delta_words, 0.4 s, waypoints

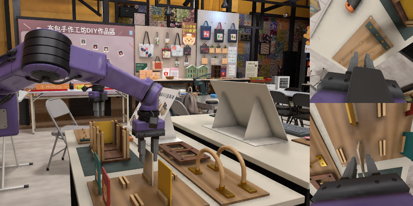R -20 284 791, -1 100 0, -93 -1 -36, 30. L -298 245 1352, 1 100 0, -55 0 -83, 22. Base. Camera 363, 0 14 99, 100 0 0

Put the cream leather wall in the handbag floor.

R down 13 tipaway 0 L right 0 B500500500
